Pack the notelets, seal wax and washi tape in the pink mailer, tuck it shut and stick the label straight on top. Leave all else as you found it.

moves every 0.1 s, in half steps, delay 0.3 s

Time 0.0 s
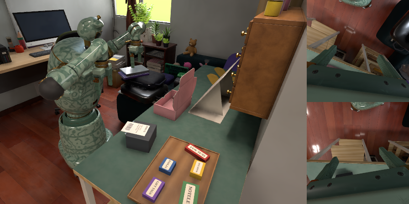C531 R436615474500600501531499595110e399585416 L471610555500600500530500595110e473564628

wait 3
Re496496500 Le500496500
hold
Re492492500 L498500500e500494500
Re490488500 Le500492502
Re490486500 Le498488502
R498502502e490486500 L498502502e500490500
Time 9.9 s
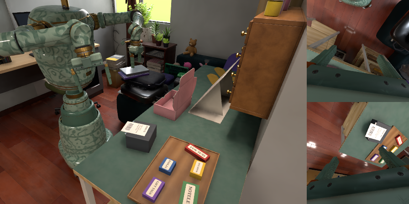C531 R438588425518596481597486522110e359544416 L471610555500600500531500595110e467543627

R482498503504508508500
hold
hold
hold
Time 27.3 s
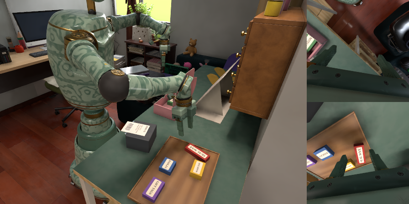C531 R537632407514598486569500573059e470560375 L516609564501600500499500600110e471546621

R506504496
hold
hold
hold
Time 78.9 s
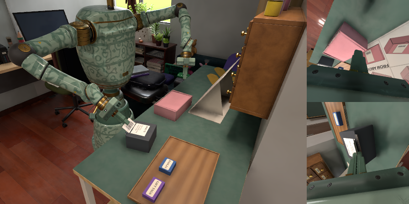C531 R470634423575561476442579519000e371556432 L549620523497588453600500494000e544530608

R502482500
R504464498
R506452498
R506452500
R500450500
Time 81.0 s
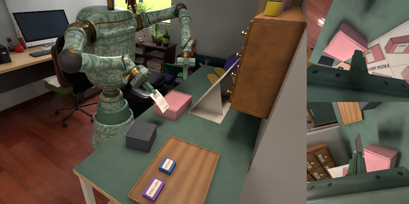C531 R504614462569561462446579530000e423560428 L549620521497588453600500494000e544531607

R559500566500506500500e582518561 L489504420500500500500e493522428
R546500554500506500500e564514554 L490502434
R531500537e541508538 L492500454
R517500521 L497498476
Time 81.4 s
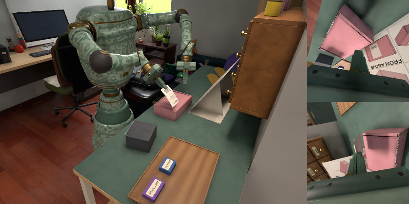C531 R518615478567562458448579533000e447565440 L547622506497588453600500493000e545539595

R504500508500500498500
hold
R498498500
R498502500
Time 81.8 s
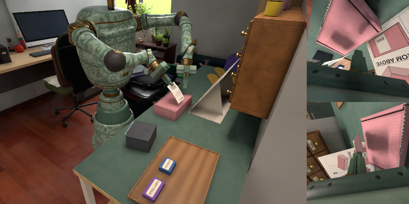C531 R526615487565562456449579534000e457567449 L546623495497589454600500493000e544541585

R500516500
R502530500500498502500
R500530500
R496524502
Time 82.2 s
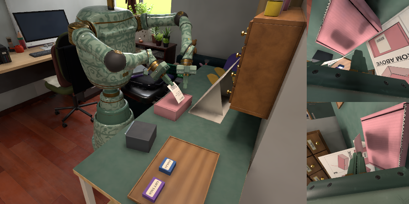C531 R526616487566561456450579535000e457567449 L546623495497588453600500493000e544541585

R488522508
R484520511 L496500496
R484518511 L487506482
R486520509 L477514465
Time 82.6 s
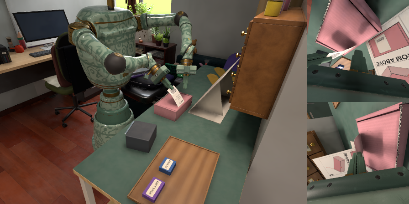C531 R526622487566562456449579534000e457571450 L546623495497588453600500493000e544541585

R488522506 L464522445
R488524506e500510506 L458528436
R488524506 L466534449500498500500
R492524506 L481536469
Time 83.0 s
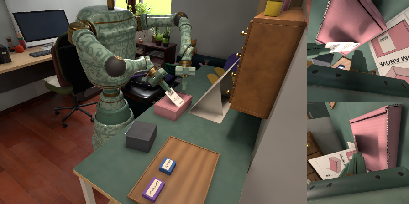C531 R523627490566562457449579534000e456574451 L543624491497588453600500493000e543542581

R494524506 L491540486
R494522504 L498538496
R496514502 L500522500
L500504500500500498500
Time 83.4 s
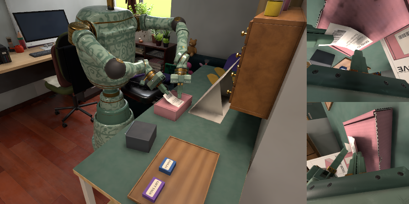C531 R521632491566562456449579534000e456577452 L536632480497589454600500493000e538548569

hold
hold
hold
hold
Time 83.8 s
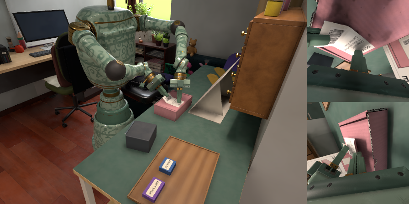C531 R521635491566561456449579534000e456579453 L536637479497588453600500493000e537552568

hold
L498498502
hold
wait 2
L500502500
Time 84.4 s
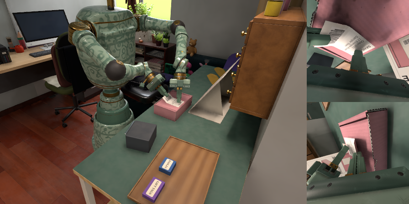C531 R521635491566562456449579534000e456579453 L536637479497588453600500493000e537552568

L500506500
L500510500
L498512502
L498512502
L498510500
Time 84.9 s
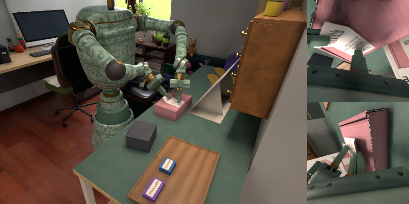C531 R521635491566562456449579534000e456579453 L536638479497588453600500493000e537552568

hold
hold
R498498500500500500514
hold
